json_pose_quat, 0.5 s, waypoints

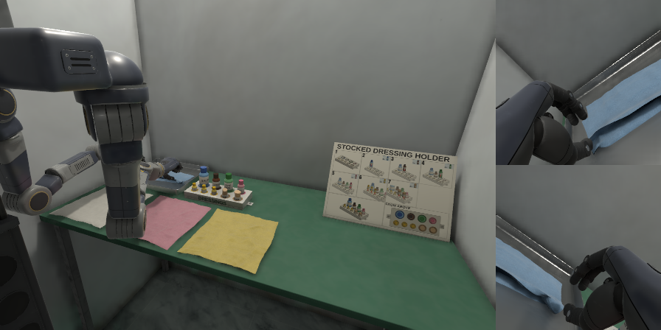R 598 35 70, 62 -1 -78, 78 0 62, 26, tips 15 26 124, 24 67 125, 6 67 125, -10 40 66, -21 39 59. L 611 243 65, 45 -1 -89, -89 1 -45, 26, tips 15 -27 124, 24 -67 125, 6 -67 125, -10 -40 66, -22 -39 59. Base. Camera -319 -621 541, 89 29 -36, 32 -95 3
{"right": {"position": [0.598, 0.035, 0.070], "rotation": [0.234, 0.670, 0.666, 0.230], "gripper": 0.026, "thumb": [0.015, 0.026, 0.124], "index": [0.024, 0.067, 0.125], "middle": [0.006, 0.067, 0.125], "ring": [-0.010, 0.040, 0.066], "little": [-0.021, 0.039, 0.059]}, "left": {"position": [0.611, 0.243, 0.065], "rotation": [0.162, -0.685, 0.690, -0.167], "gripper": 0.026, "thumb": [0.015, -0.027, 0.124], "index": [0.024, -0.067, 0.125], "middle": [0.006, -0.067, 0.125], "ring": [-0.010, -0.040, 0.066], "little": [-0.022, -0.039, 0.059]}, "base": [0.000, 0.000, 0.000]}

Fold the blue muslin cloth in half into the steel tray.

{"right": {"position": [0.598, 0.035, 0.071], "gripper": 0.027, "index": [0.024, 0.068, 0.125], "middle": [0.006, 0.068, 0.125], "ring": [-0.010, 0.041, 0.066]}, "left": {"position": [0.640, 0.236, 0.050], "rotation": [0.043, -0.704, 0.707, -0.047], "thumb": [0.015, -0.026, 0.124], "little": [-0.021, -0.039, 0.059]}}
